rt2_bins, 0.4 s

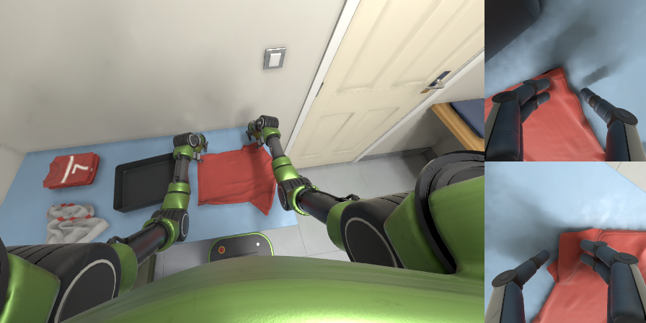R 655 -158 855, 0 0 -100, -84 -54 0, 45, tips 0 -32 145, 12 31 146, -12 30 146. L 617 138 850, 0 1 -100, 87 -49 0, 45, tips 0 32 146, 12 -31 147, -12 -30 146. Base. Head -8 62. Camera 99 -9 1703, 46 -7 -88, -14 -99 0

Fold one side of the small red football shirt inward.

0 128 128 126 128 128 128 163 128 128 128 128 128 128 128 128 128 128 128 126 128 128 128 164 128 128 128 128 128 128 128 128 128 128 128 128 128 128
